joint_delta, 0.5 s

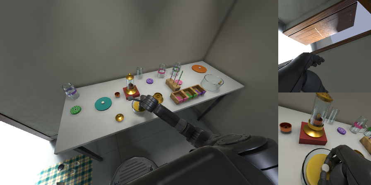R joints 16 27 -32 119 3 -89 71, 442 -172 46, 13 21 -97, 88 -48 1, 8, tips 17 31 107, 18 62 109, 6 45 62, -10 43 56, -22 42 51. L joints -3 30 92 138 71 -83 98, 221 542 446, 96 -24 18, -27 -93 24, 96, tips 15 12 123, 21 -106 124, 4 -106 125, -13 -107 122, -28 -104 102. Torso joints 322. Base. Head -20 46. Camera 75 -26 614, 64 -24 -73, -34 -94 1

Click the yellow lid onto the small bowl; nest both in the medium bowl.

R495500499493496511501492t502522487i505478485m500499501r500500500l500500500 L500500499500499500500500
